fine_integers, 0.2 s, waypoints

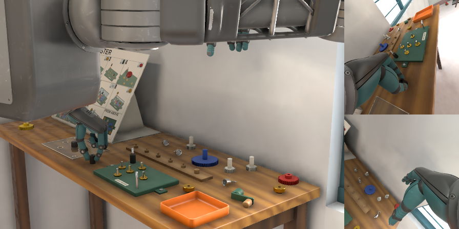R 514 -130 1134, 0 0 -100, 100 0 0, 96, tips 15 -12 123, 21 106 124, 4 106 125, -13 107 122. L 446 232 822, 0 0 -100, -39 92 0, 4, tips 15 -32 124, 16 -58 125, 7 -44 73, -10 -40 65. Base. Camera -546 -700 1278, 80 54 -24, 56 -83 -1
51393,-12950,113385,-22210,-22218,-7,9600,1494,-1203,12307,2111,10564,12424,395,10632,12533,-1254,10667,12163,44620,23197,82219,6286,-30770,-62,383,1486,-3204,12418,1576,-5821,12532,663,-4353,7293,-1042,-4049,6483,0,0,0

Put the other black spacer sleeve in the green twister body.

51398,-12958,113397,-22213,-22218,-11,9600,1492,-1200,12307,2112,10562,12425,393,10631,12533,-1256,10666,12164,44625,23192,82219,6288,-30768,-60,0,1627,-4628,11960,1807,-4541,12057,663,-4352,6993,-1042,-4047,6203,2,4,-5
